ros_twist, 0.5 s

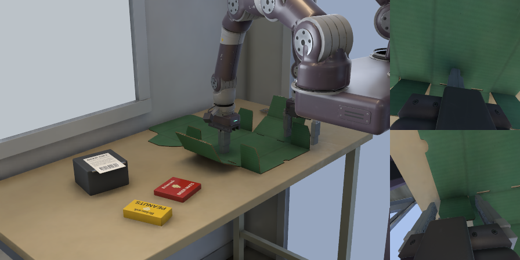R 315 -137 817, 0 0 -100, 100 -3 0, 94. L 468 63 795, 0 0 -100, -100 3 0, 0. Base. Camera -543 1196 1426, 67 -66 -35, -71 -70 -3

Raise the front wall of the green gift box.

right_twist: {linear: {x: -0.001, y: -0.001, z: 0.000}, angular: {x: 0.01, y: 0.00, z: 0.00}}
right_gripper: {position: 0.066}
left_twist: {linear: {x: 0.000, y: 0.000, z: 0.000}, angular: {x: 0.01, y: 0.01, z: 0.00}}
left_gripper: {position: 0.000}
cmd_vel: {linear: {x: 0.000, y: 0.000}, angular: {z: 0.000}}
